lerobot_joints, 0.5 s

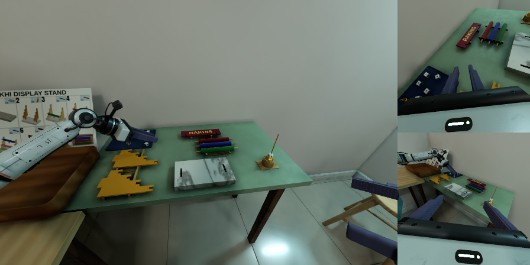R joints -10 43 44 136 -70 79 -26, 359 -233 184, 51 80 -33, 84 -55 -4, 128. L joints 39 66 -29 93 -89 57 -24, 600 352 72, 63 -44 -64, -57 -82 0, 30. Torso joints 222. Base. Head 14 33. Camera 157 22 431, 81 20 -54, 24 -97 0
{"right_j1.pos": -10.2, "right_j2.pos": 42.6, "right_j3.pos": 44.0, "right_j4.pos": 135.9, "right_j5.pos": -69.6, "right_j6.pos": 79.3, "right_j7.pos": -26.2, "right_grip.pos": 100, "left_j1.pos": 39.5, "left_j2.pos": 66.1, "left_j3.pos": -28.7, "left_j4.pos": 93.0, "left_j5.pos": -89.1, "left_j6.pos": 56.8, "left_j7.pos": -24.1, "left_grip.pos": 24, "t1.pos": 221.5, "forward.pos": 0.0, "left.pos": 0.0, "turn_left.pos": 0.0, "pan.pos": 14.0, "tilt.pos": 32.9}

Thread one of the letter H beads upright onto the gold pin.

{"right_j1.pos": -10.2, "right_j2.pos": 42.7, "right_j3.pos": 44.0, "right_j4.pos": 135.9, "right_j5.pos": -69.6, "right_j6.pos": 79.3, "right_j7.pos": -26.1, "right_grip.pos": 100, "left_j1.pos": 30.6, "left_j2.pos": 76.4, "left_j3.pos": -25.7, "left_j4.pos": 89.4, "left_j5.pos": -89.1, "left_j6.pos": 47.1, "left_j7.pos": -16.5, "left_grip.pos": 24, "t1.pos": 221.5, "forward.pos": 0.0, "left.pos": 0.0, "turn_left.pos": 0.0, "pan.pos": 13.9, "tilt.pos": 32.9}
